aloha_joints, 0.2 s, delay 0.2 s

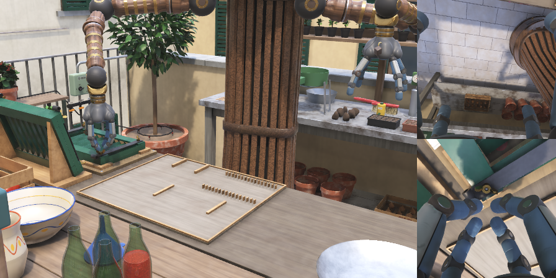R joints 68 89 -126 100 81 -55 -54, 575 -485 117, 0 0 -100, 2 100 0, 23, tips 0 -22 179, 22 0 179, 0 21 180, -23 0 179. L joints 105 81 -83 130 87 -101 154, 396 550 404, 0 0 -100, 63 -77 0, 195, tips 0 110 179, 110 0 179, 0 -110 179, -110 0 179. Torso joints 559. Base. Camera 2086 582 728, -89 -35 -31, -37 93 1
[1.831, 1.420, -1.456, 2.273, 1.525, -1.757, 2.686, 1.00, 0.000, 0.110, 0.179, 0.110, 0.000, 0.179, 0.000, -0.110, 0.179, -0.110, 0.000, 0.179, 1.194, 1.552, -2.199, 1.752, 1.419, -0.958, -0.936, 0.12, 0.000, -0.022, 0.179, 0.022, 0.000, 0.179, 0.000, 0.021, 0.180, -0.023, 0.000, 0.179, 0.559, 0.000, 0.000, 0.000]

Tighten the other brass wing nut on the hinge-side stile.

[1.831, 1.419, -1.457, 2.272, 1.525, -1.757, 2.686, 1.00, 0.000, 0.110, 0.179, 0.110, 0.000, 0.179, 0.000, -0.110, 0.179, -0.110, 0.000, 0.179, 1.250, 1.545, -2.210, 1.771, 1.391, -0.949, -0.832, 0.08, 0.000, -0.019, 0.179, 0.019, 0.000, 0.179, 0.000, 0.019, 0.179, -0.018, 0.000, 0.179, 0.559, 0.000, 0.000, 0.000]
